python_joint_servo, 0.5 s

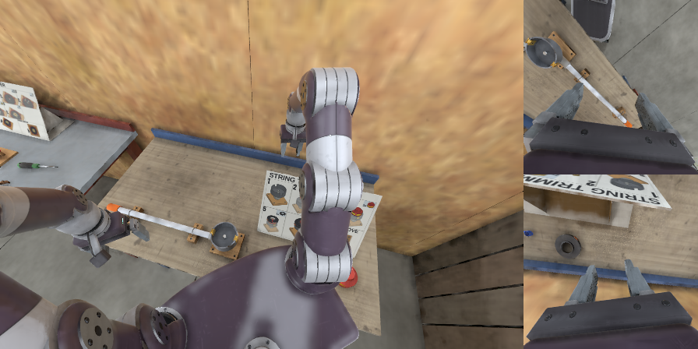R joints 23 33 9 93 1 46 -3, 461 -358 281, 0 1 -100, 36 93 1, 50. L joints 12 1 14 129 0 36 -12, 319 242 323, 0 0 -100, 0 100 0, 94. Torso joints 870. Base. Camera 9 -30 886, 53 -24 -81, -41 -91 0
right.servo_j([0.405, 0.577, 0.150, 1.624, 0.015, 0.795, -0.047])
right.gripper.move(0.050)
left.servo_j([0.207, 0.012, 0.248, 2.258, 0.004, 0.621, -0.211])
left.gripper.move(0.094)
torso.move(0.870)
base.move(0.000, 0.000, 0.000)

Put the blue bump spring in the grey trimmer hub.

right.servo_j([0.677, 0.706, 0.181, 1.531, 0.005, 0.725, -0.337])
left.servo_j([0.206, 0.013, 0.248, 2.258, 0.001, 0.621, -0.208])
